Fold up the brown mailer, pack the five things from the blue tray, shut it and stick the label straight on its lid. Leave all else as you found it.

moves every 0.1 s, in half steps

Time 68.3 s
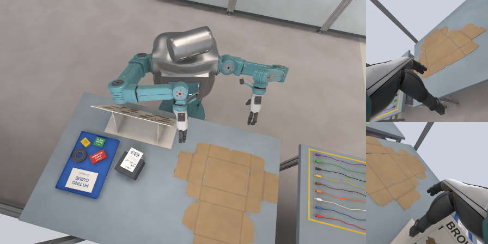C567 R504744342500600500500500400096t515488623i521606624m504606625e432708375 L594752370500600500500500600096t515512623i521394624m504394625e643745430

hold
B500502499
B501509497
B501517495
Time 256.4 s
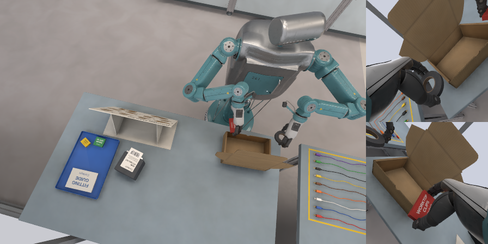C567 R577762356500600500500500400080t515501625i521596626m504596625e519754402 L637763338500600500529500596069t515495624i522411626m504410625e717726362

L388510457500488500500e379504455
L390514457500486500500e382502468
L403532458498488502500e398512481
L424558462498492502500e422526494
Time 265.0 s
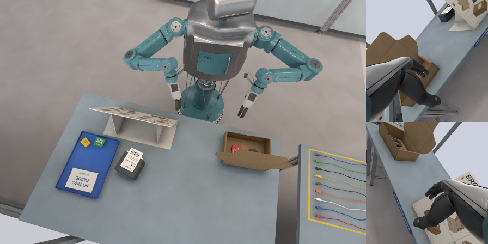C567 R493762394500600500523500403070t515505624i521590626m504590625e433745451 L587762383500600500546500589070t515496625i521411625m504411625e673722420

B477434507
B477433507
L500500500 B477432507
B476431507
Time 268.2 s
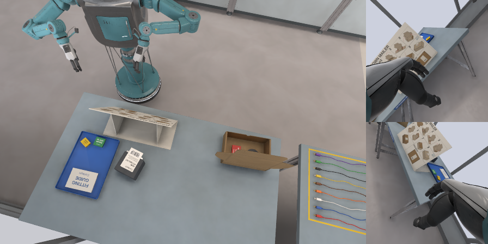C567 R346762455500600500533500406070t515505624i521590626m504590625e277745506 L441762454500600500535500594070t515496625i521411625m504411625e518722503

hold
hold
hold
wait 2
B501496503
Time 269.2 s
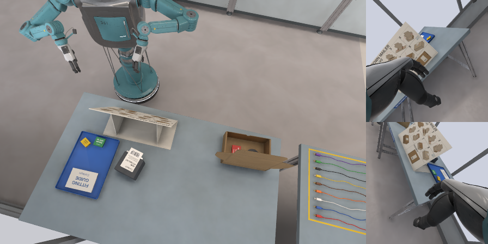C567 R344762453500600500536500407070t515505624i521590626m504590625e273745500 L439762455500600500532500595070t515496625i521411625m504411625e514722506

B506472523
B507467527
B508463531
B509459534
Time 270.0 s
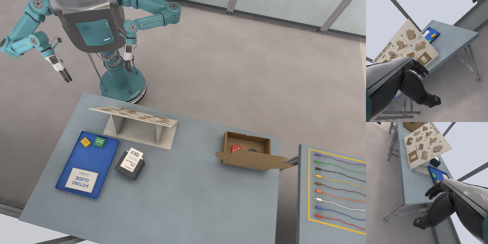C567 R332762434500600500555500416070t515505624i521590626m504590625e253745466 L425762456500600500512500599070t515496625i521411625m504411625e488722521

B514442549
B515439551
B516436553
B516434555
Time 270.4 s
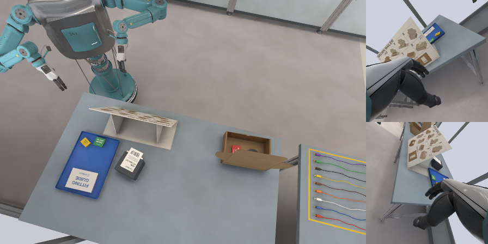C567 R326762419500600500567500426070t515505624i521590626m504590625e243745438 L414762454500600500496500600070t515496625i521411625m504411625e466722529

B517433557
B517432558
B517431558
B518430559
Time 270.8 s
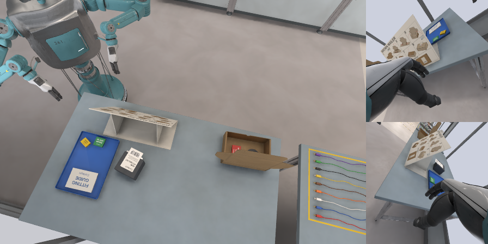C567 R323762403500600500578500437070t515505624i521590626m504590625e237745405 L404762452500600500481500598070t515496625i521411625m504411625e441722534

B518429559
B518429559
B518429559
B518430559
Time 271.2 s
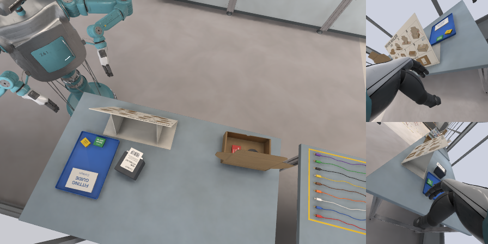C567 R322762383500600500588500453070t515505624i521590626m504590625e237745369 L393762446500600500463500593070t515496625i521411625m504411625e414722534

B517431558
B517433557
B516434556
B516436554
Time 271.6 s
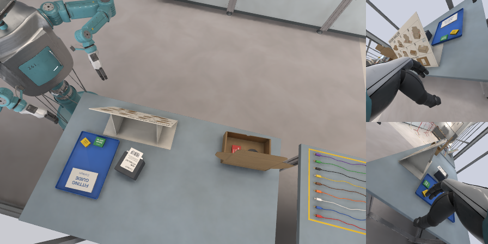C567 R325762362500600500596500471070t515505624i521590626m504590625e244745336 L382762438500600500445500584070t515496625i521411625m504411625e388722529

B515438552
B514441550
B513444547
B513447544
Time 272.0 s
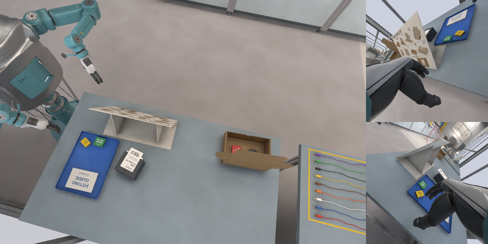C567 R330762347500600500599500486070t515505624i521590626m504590625e254745308 L375762431500600500433500574070t515496625i521411625m504411625e367722522

B512450542
B511453539
B510457535
B508462532
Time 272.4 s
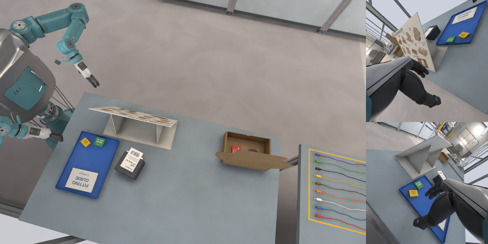C567 R336762335500600500600500499070t515505624i521590626m504590625e265745288 L370762424500600500424500566070t515496625i521411625m504411625e351722513

B507467528
B506471525
B506475521
B505479517
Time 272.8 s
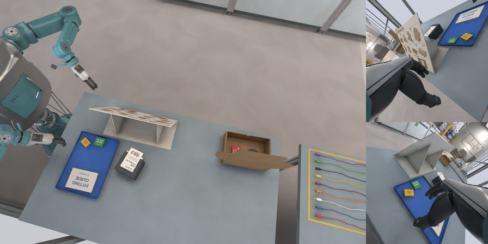C567 R340762328500600500600500506070t515505624i521590626m504590625e274745276 L367762419500600500420500559070t515496625i521411625m504411625e342722507

B503484512
B502490508
B501495505
hold
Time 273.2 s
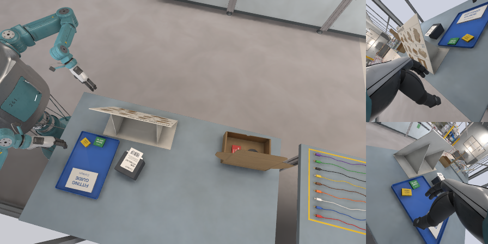C567 R342762326500600500600500509070t515505624i521590626m504590625e277745271 L366762417500600500418500557070t515496625i521411625m504411625e338722504

hold
hold
hold
hold
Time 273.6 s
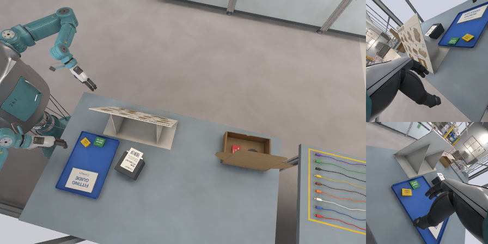C567 R342762326500600500600500509070t515505624i521590626m504590625e277745271 L367762418500600500418500557070t515496625i521411625m504411625e338722504

R529498477500506500500 L498502459500502500500t500496500i500505500m500505500
R559496451500512500500 L497506416500504500500
R581498433500516500500 L497508385500506500500t500496500i500504500m500505500
R586498430500516500500 L495508374500508500500t500499500i500501500m500501500
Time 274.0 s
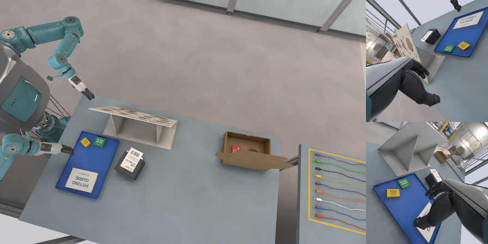C567 R355762316499600500600501500070t515505624i521589626m504590625e280744272 L366764399500600500420500560061t515492625i521416625m504416625e348725490

R583496435500516500500 L494508370500508500500t500493500i500504500m500502500e553506372
R571496443498514498500 L494508368500508500500t500499500i500501500m500501500
R542498466498508498500 L494508368498508498500t500495500i500504500m500503500
R515500489 L494508368498508498500t500501500i500499500m499500500
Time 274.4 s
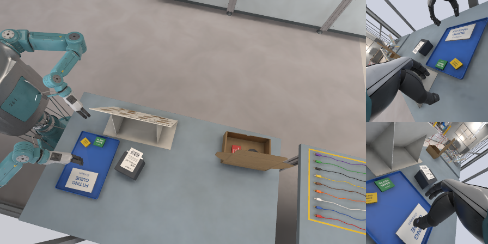C567 R367761306499600500600501493070t515505624i521590626m504590625e286743274 L365765375500600501423499564056t515489625i521418626m504417625e357727463

L494508368498508500500m500499500e503500376
L494512370498508500500e492500380
L495532387498506500500e484510399
L496556409498506500500
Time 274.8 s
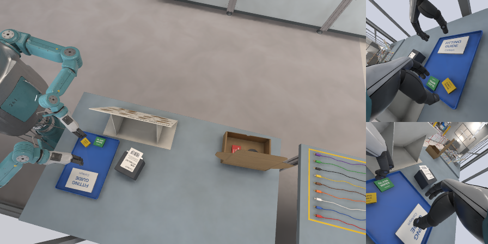C567 R367761306500600500600500493070t515505624i521589626m504590625e286743274 L364770346499600501427499568057t515489625i521417626m504417625e356727437

L501578447
L502584482
L502558500
L502522502
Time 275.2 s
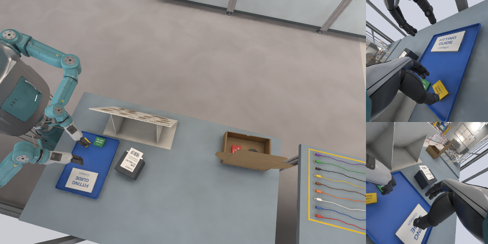C567 R367761306500600500600500493070t515505624i521590626m504590625e286743274 L364784341500600500427500569057t515489625i521417625m504417625e353735431

hold
hold
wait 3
L502500500
hold
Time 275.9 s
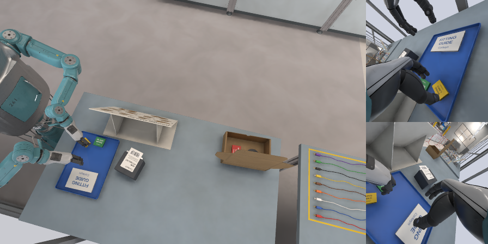C567 R367761306500600500600500493070t515505624i521590626m504590625e286743274 L364784342500600500427500569057t515489625i521417626m504417625e353735432

hold
hold
L500526500
L500554500
